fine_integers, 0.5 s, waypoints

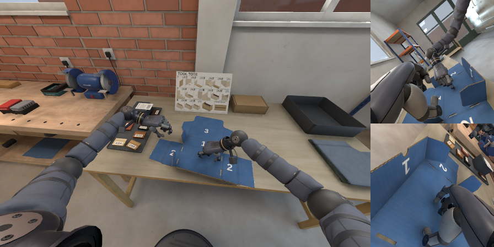R 512 -36 8, 1 1 -100, 6 100 1, 38, tips 15 11 114, 15 84 116, 6 43 74, -10 40 66, -22 39 60. L 517 186 149, -2 -60 -80, 3 80 -60, 17, tips 17 -24 106, 17 -70 107, 6 -43 74, -10 -40 66, -21 -39 60. Base. Head 11 43. Camera 128 16 617, 72 15 -68, 20 -98 0
51236,-3646,844,965,31275,201,3816,1495,1071,11432,1503,8438,11635,633,4335,7428,-988,3980,6623,-2159,3862,5969,51715,18569,14896,-537,-29713,9918,1712,1727,-2440,10644,1706,-6968,10735,600,-4337,7413,-1000,-3999,6601,-2138,-3877,5961,0,0,0,1998,7514

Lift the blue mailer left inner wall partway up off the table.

51075,-3796,-457,955,31389,55,4114,1494,958,11539,1501,8777,11825,628,4414,7445,-992,3985,6553,-2137,3855,5962,52368,23447,12588,-673,-30195,8340,1660,1719,-2437,10636,1705,-6977,10740,599,-4330,7414,-1007,-4001,6604,-2149,-3961,5962,-1,0,1,1995,7513
